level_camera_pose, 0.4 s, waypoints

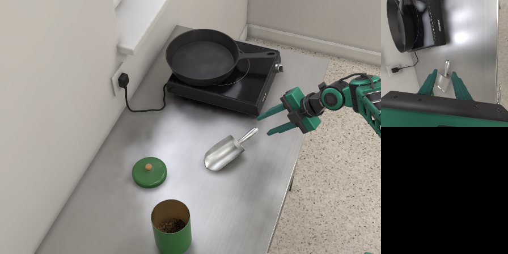R 193 1279 1048, -63 74 25, 55 65 -53, 47. Camera 1377, -3 77 63, 100 4 0
R548820512437574525555565447047

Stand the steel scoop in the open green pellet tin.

R550823513438574525554564445047
